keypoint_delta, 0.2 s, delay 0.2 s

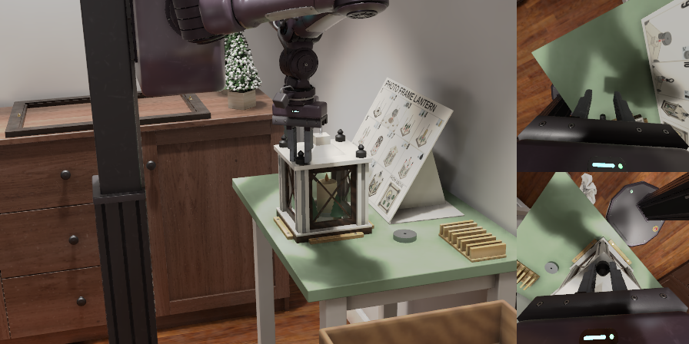R 74 483 1581, 0 100 0, -91 0 41, 23. L 83 549 1935, 0 100 0, 97 0 -26, 38. Base. Camera 682, -1 31 95, 100 4 0

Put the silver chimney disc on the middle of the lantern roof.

R500499500514500495487500508 L500500500 B500500500
